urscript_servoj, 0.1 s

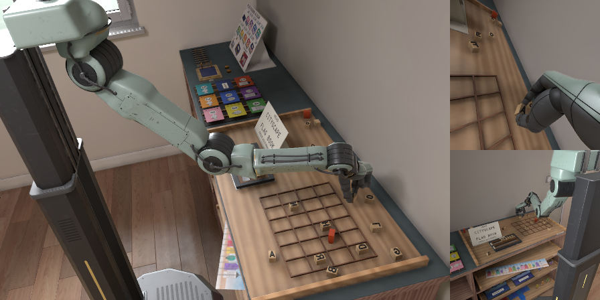R joints 22 40 56 32 -76 -67, 761 -162 904, 6 -6 -100, 75 66 0, 12, tips 20 34 148, 21 76 150, 8 54 76, -13 50 68. Torso joints 704. Base. Camera 280 -1024 1802, 9 81 -58, 98 -19 -12
servoj([0.3922, 0.7043, 0.9783, 0.5550, -1.3275, -1.1773])
rq_move(229)
set_thumb([0.020, 0.034, 0.148])
set_index([0.021, 0.076, 0.150])
set_middle([0.008, 0.054, 0.076])
set_ring([-0.013, 0.050, 0.068])
set_torso([0.704])
set_base([0.000, 0.000, 0.0000])

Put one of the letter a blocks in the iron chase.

servoj([0.3667, 0.6286, 1.1651, 0.5189, -1.3885, -1.0589])
rq_move(255)
set_thumb([0.021, 0.046, 0.145])
set_index([0.023, 0.064, 0.146])
set_middle([0.008, 0.054, 0.075])
set_ring([-0.013, 0.052, 0.067])
set_base([0.000, 0.000, -0.0002])
